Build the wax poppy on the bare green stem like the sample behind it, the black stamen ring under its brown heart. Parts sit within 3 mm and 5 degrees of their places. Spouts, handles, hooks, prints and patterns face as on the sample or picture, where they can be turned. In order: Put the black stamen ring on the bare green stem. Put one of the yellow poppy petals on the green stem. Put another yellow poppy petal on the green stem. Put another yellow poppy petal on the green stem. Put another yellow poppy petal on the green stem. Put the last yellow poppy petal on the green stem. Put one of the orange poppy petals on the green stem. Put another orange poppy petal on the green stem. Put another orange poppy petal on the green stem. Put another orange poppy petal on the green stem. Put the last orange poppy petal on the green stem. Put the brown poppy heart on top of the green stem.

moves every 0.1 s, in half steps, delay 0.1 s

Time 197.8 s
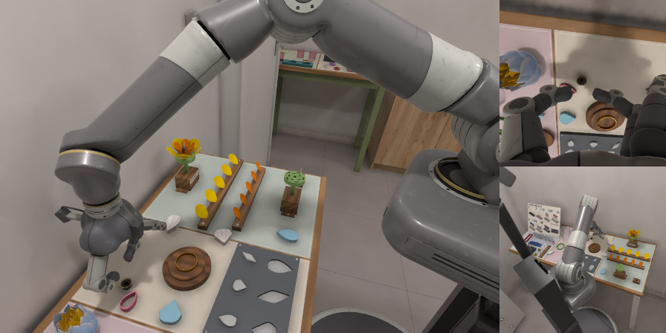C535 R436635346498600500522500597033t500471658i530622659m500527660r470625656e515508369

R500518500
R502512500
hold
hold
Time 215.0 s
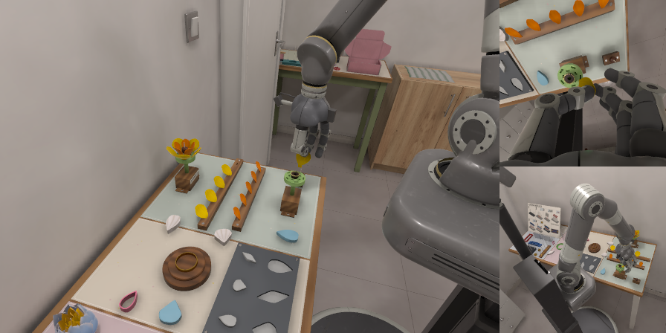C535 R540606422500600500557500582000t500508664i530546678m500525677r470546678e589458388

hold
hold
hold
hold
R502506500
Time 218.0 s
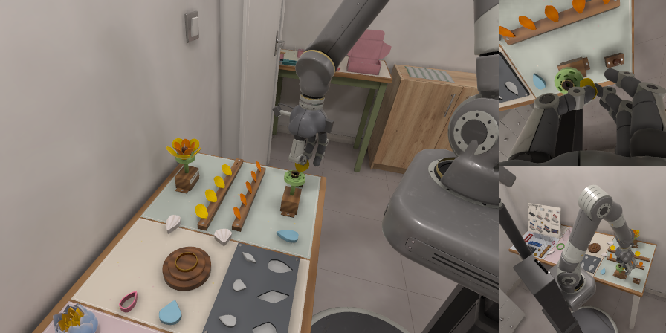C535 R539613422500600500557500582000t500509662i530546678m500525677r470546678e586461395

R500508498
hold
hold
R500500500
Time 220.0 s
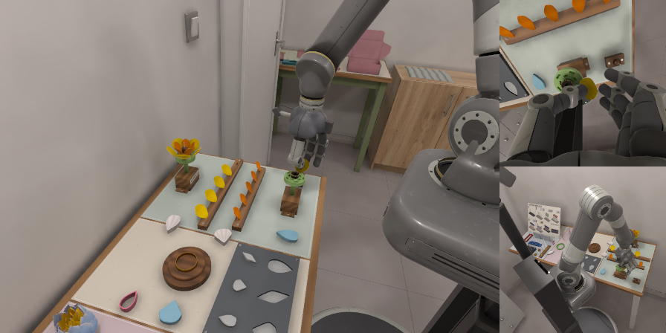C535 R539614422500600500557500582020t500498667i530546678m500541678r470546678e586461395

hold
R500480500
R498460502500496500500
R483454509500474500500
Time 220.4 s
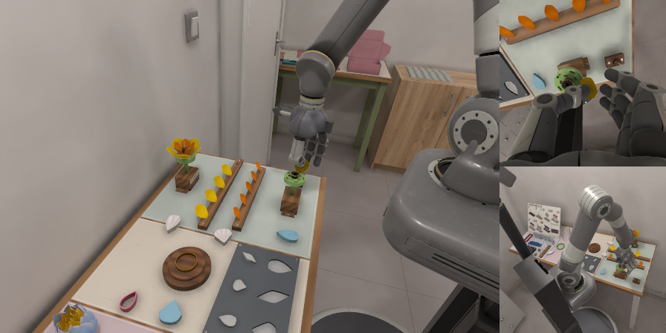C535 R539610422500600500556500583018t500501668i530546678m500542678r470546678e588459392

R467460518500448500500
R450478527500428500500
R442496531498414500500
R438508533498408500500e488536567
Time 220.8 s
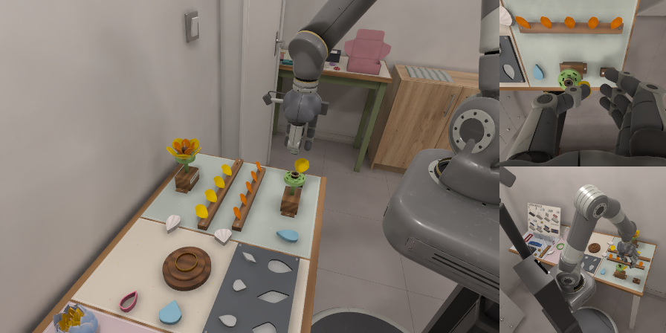C535 R533604426500600500524500597018t500501668i530546678m500543678r470546678e589460393

R434516536500406500500e486544573
R428524538502408500500e476552575
R422530540500410500500
R420538542500412500500
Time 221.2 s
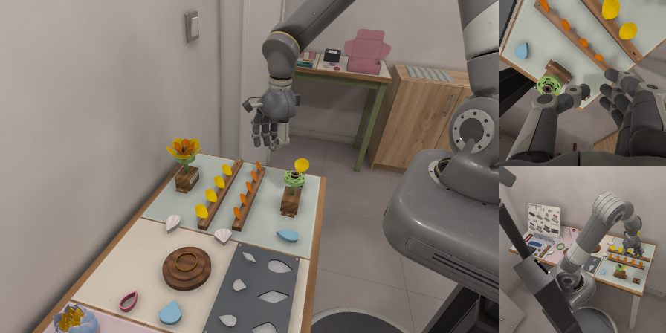C535 R516608435501600500446501584018t500501668i530546678m500543678r470546678e582473413

R419544544502416502500
R424548540502426502500
R430552534500440502500
R441560525500464502500
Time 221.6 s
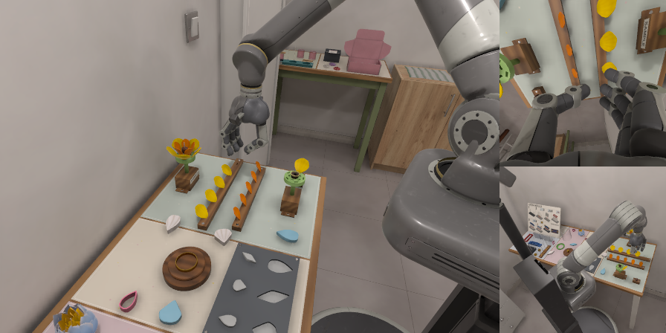C535 R500616443501600500410501544018t500501668i530546678m500543678r470546678e574486423

R451566517502486502500e457562526
R466562508e465552518
R480552505e473538511
R490534503e484522505
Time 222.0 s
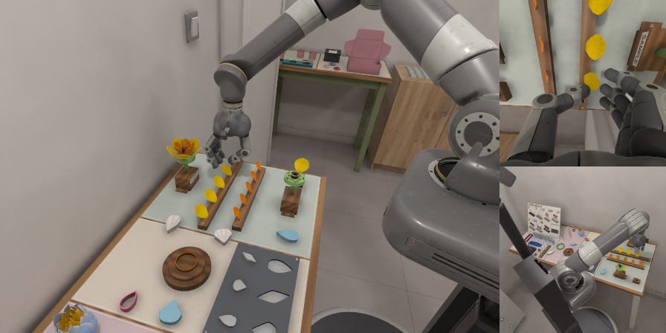C535 R489631447501600499404501527018t500501668i530546678m500543678r470546678e564501430

R496520502e492514504
R500512500e496508502
R500508500e498504502
Re498502502
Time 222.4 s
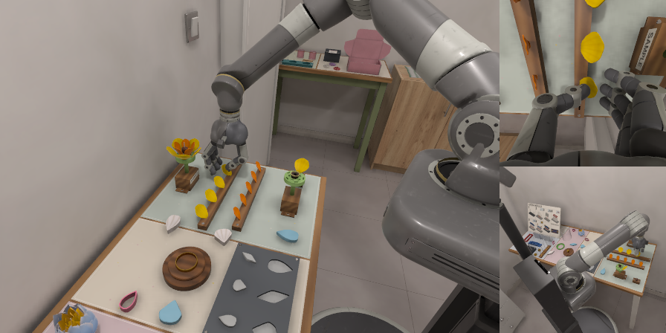C535 R487636448500600500404500528018t500501668i530546678m500543678r470546678e562505431

hold
hold
Rt500509493m500491500
Rm500493502
Rm500488498
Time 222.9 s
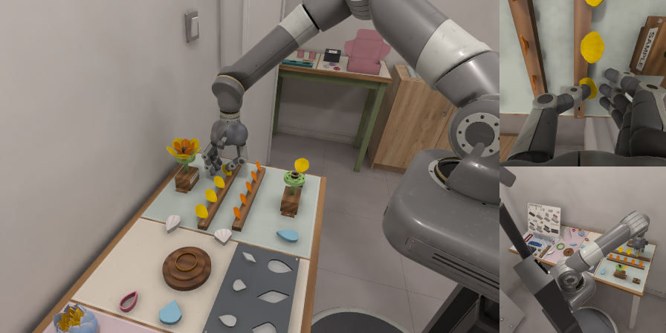C535 R487637448500600500404500528011t500505666i530546678m500539678r470546678e562505431

Rm500487498
Rm500487497
Rm500489498
Rt500500501m500489498
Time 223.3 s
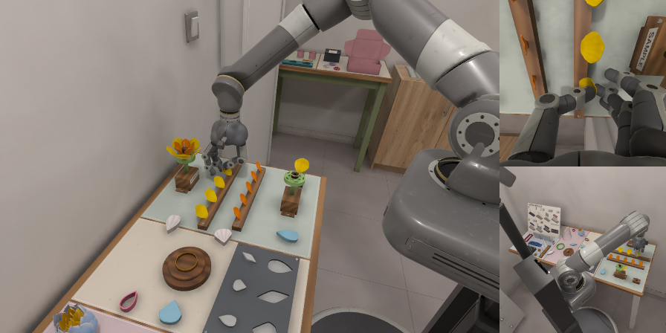C535 R487637448500600500404500528000t500510662i530546678m500527677r470546678e562505431

Rt500499503m500489498
Rt500499504
Rt500500502
Rt500502500
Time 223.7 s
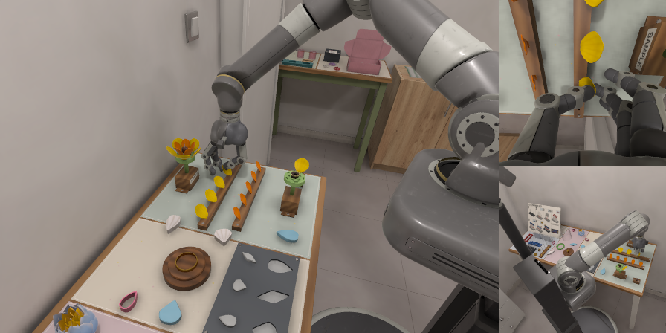C535 R487636448500600500404500528000t500508665i530546678m500525677r470546678e562505431

Rt500503497
R502500498
R502486498
R506468498
R522448493
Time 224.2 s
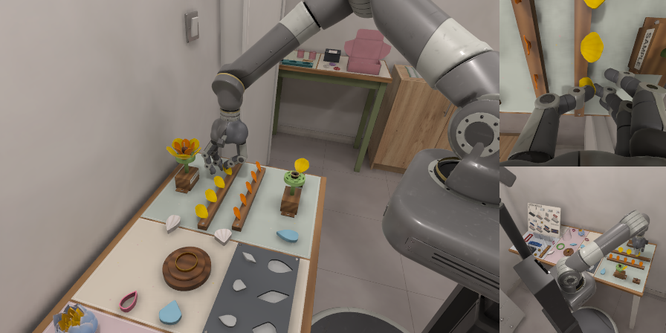C535 R488633448500600500404500528000t500508664i530546678m500525677r470546678e563502430

R539436488
R551428481500506498500
R558428473500514498500e556432469
R560430465498520500500
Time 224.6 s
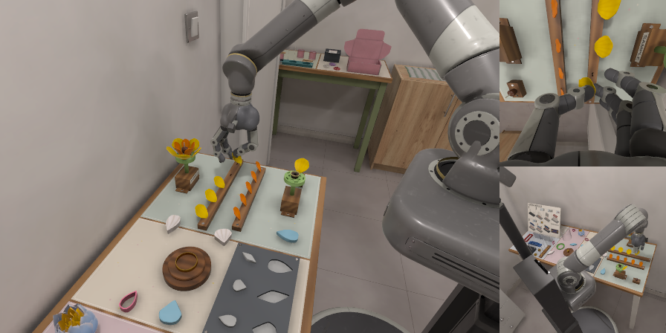C535 R496620444500600501405500531000t500508664i530546678m500525677r470546678e570491426

R562434459498526500500
R564436457498530498500
R567440456498532498500
R571452452498536498500
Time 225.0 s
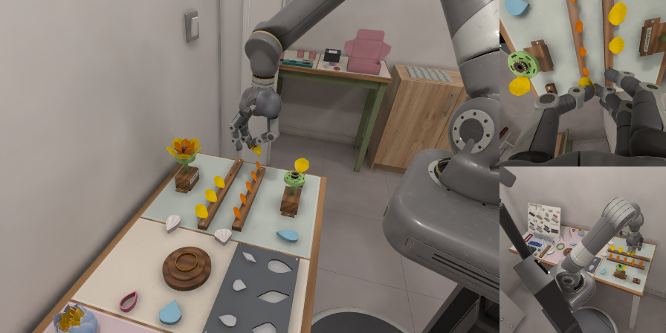C535 R511605435499600500413499550000t500508664i530546678m500524677r470546678e583475415

R575468450498542498500e544446432
R575492450498544498500e535458440
R567512456498542500500e521470453
R539524474498526500500e505490482
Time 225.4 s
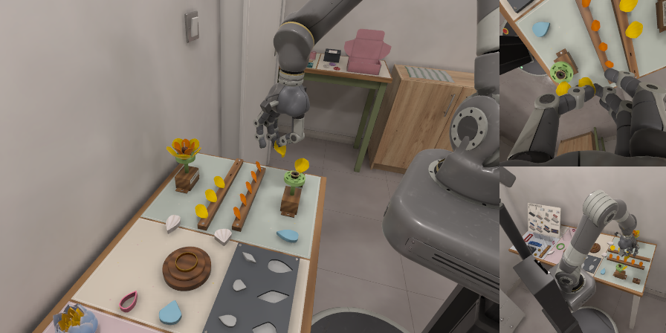C535 R527600424500600501433500574000t500508664i530546678m500524677r470546678e592463400

R515528491498510498500e493506510
R502524498e493508518
R500512500500500500500
hold
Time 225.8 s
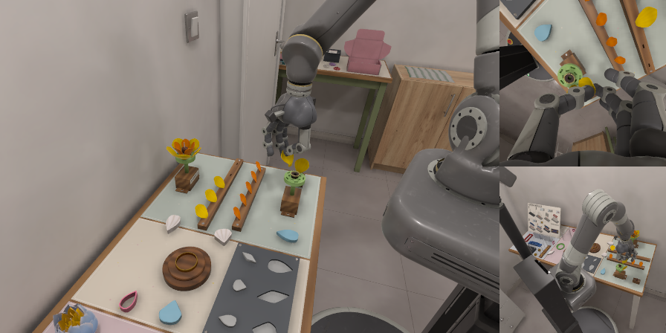C535 R531605422500600500440500580000t500508664i530546678m500524677r470546678e592462399

hold
hold
hold
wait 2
R498508502
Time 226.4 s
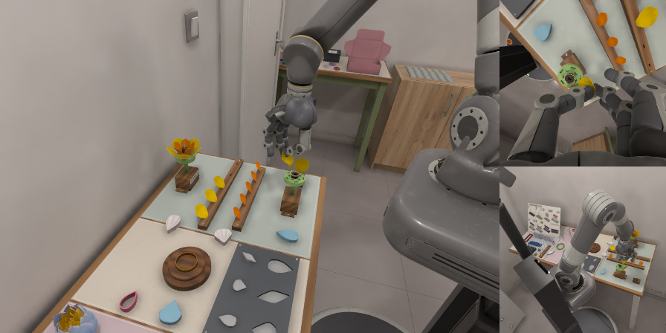C535 R531605422500600500440500580000t500508664i530546678m500524677r470546678e592462399

R498516504
R498518504
R500514502
R500512498
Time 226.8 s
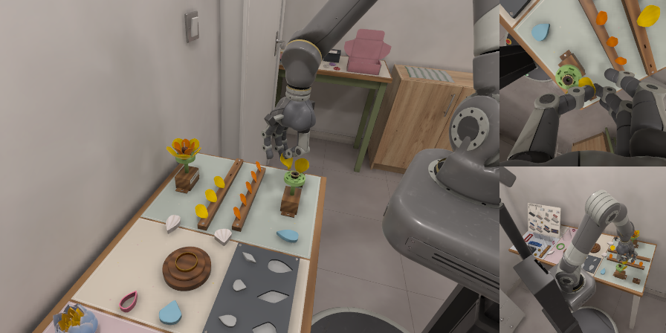C535 R530608423500600500440500580000t500508664i530546678m500524677r470546678e591464402

R500510498
R500508500
R502506500
R502504498
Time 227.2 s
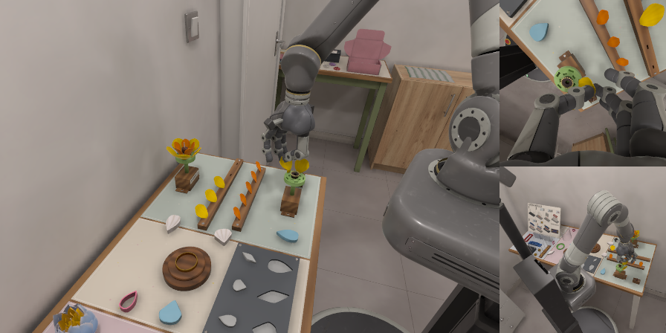C535 R530611423500600500439500580000t500508664i530546678m500524677r470546678e590465403

R502504498
R502504498
R502506496
R502508496
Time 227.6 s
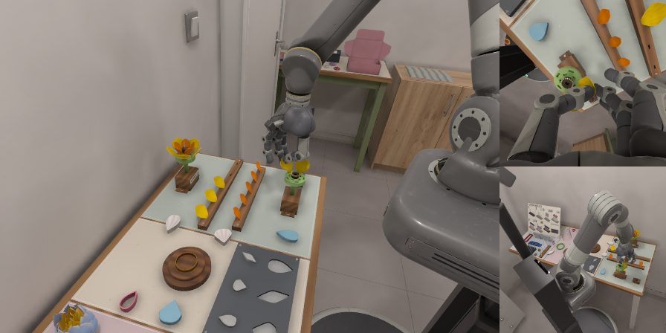C535 R531611422500600500439500580000t500508664i530546678m500525677r470546678e589465403

R502510496
R502510498
hold
R500500500
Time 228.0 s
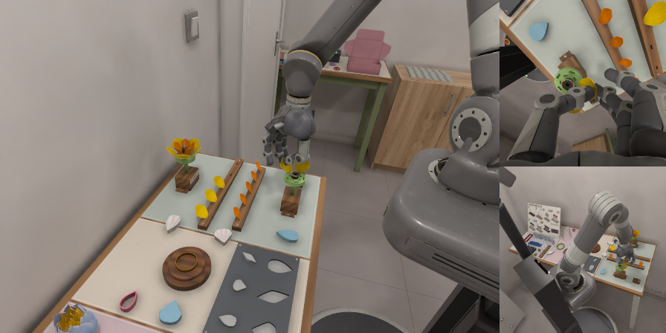C535 R531613422500600500440500580000t500509663i530546678m500525677r470546678e589466404

R498496502
hold
hold
hold
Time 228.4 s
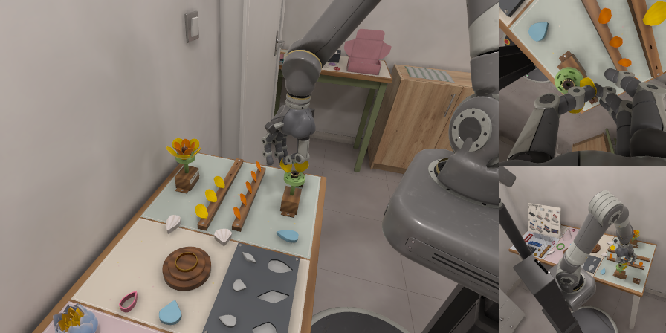C535 R531613422500600500440500580000t500509663i530546678m500525677r470546678e589466404

hold
hold
Rt500491507m500509500
Rt500484510m500508500
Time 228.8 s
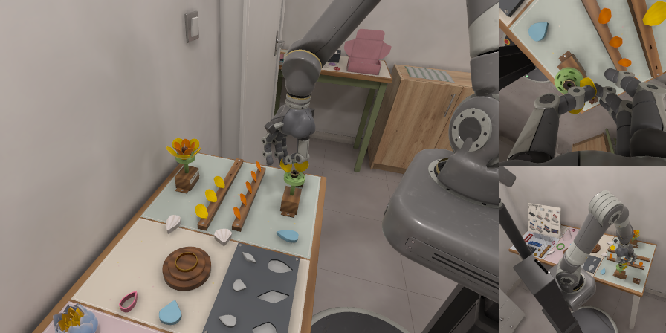C535 R531613422500600500440500580000t500509663i530546678m500525677r470546678e589466404

Rt500479512m500508499
Rt500489506m500509500
Rt500501499m500511500
Rt500508495m500510501
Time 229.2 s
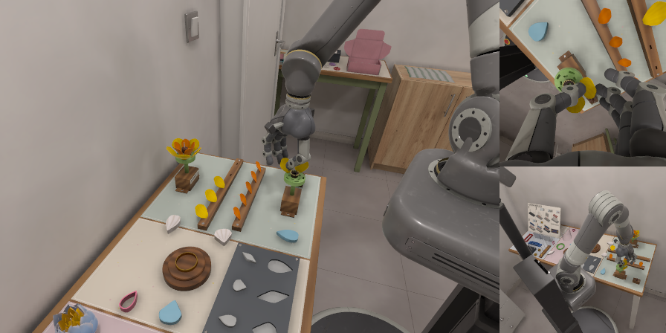C535 R531613422500600500440500580018t500492674i530546678m500533677r470546678e589466404

Rt500509495m500506501
Rt500506496
hold
hold
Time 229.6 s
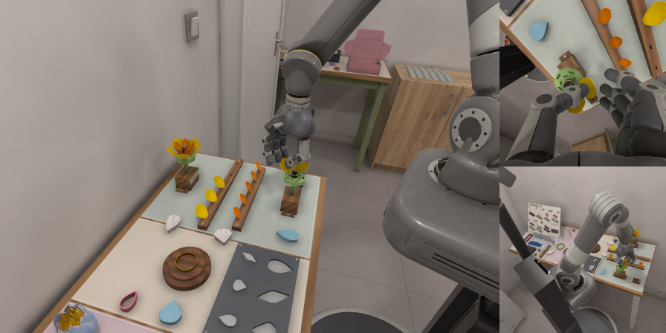C535 R531613422500600500440500580019t500500669i530546678m500543678r470546678e589466404

R500480500
R496462500500498500500
R476458493500488500500
R451464487500476500500
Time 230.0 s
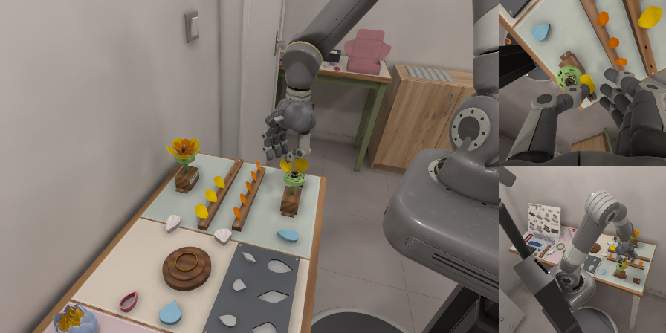C535 R529606421500600500436500577019t500501668i530546678m500543678r470546678e591463400

R425484484500464500500
R409504481500456500500e456534544
R405522479500456500500
R407532479500460500500
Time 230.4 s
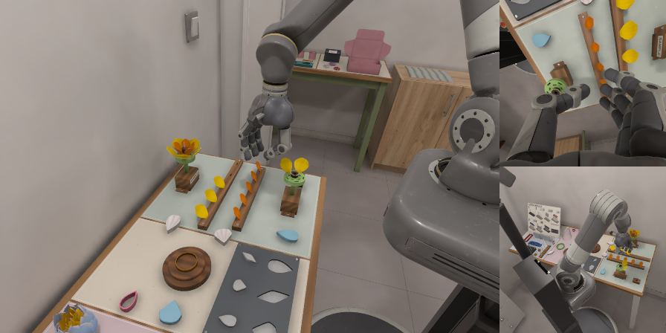C535 R512605418500600500418500557019t500501668i530546678m500543678r470546678e585467405

R411540479500466500500
R415546481500472500500
R419552484500476502500
R426556490502480502500
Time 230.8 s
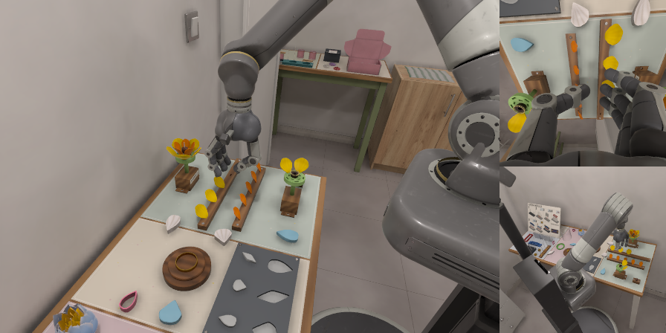C535 R493615413501600499406501535019t500501668i530546678m500543678r470546678e568479413

R438562499502488502500e441562521
R452566507
R467562510
R480550507
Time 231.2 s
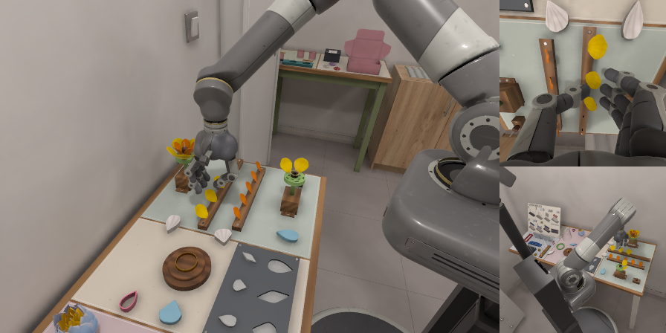C535 R480629414501600500404501528019t500501668i530546678m500543678r470546678e554493418

R490534503
R498522504
R500512502
R500506500
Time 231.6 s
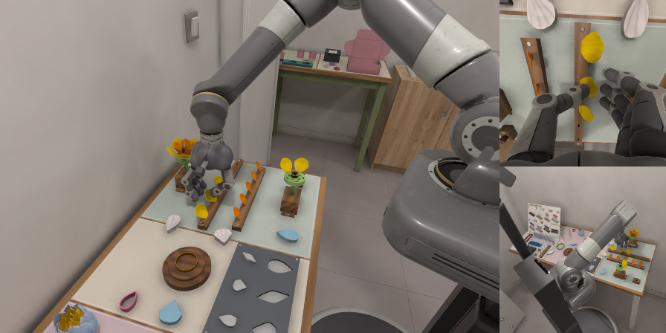C535 R478636414501600500404501528019t500501668i530546678m500543678r470546678e549499419

R500502500
hold
hold
Rt500509494m500492501
Rm500487499
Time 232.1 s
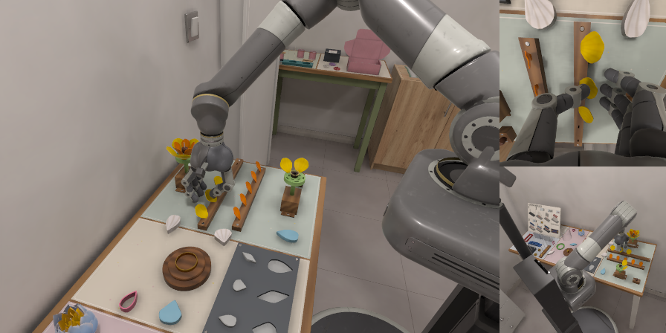C535 R478637414500600500404500528017t500502667i530546678m500542678r470546678e549499419

Rm500487498
Rt500504497m500487498
Rm500488498
Rm500489499
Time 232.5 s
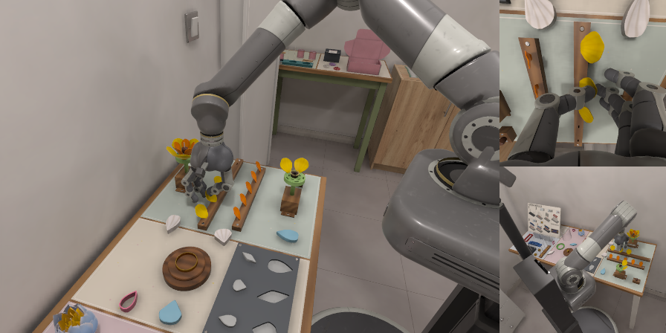C535 R478637414500600500404500528000t500509662i530546678m500528677r470546678e549499419

Rt500500501m500489497
Rt500499502m500488497
Rt500499502m500488496
Rt500500502
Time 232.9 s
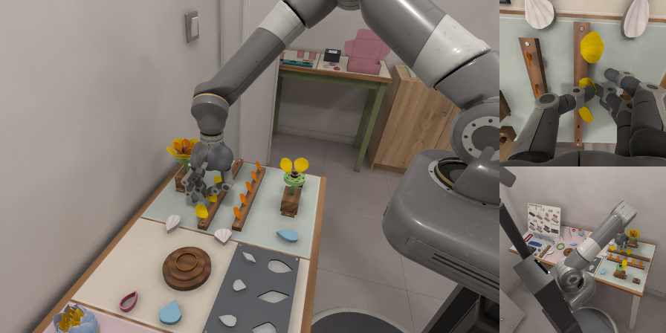C535 R477636414500600500404500528000t500508664i530546678m500525677r470546678e549499419

Rt500501500
Rt500502499
R502500500
R502486500
R506468498
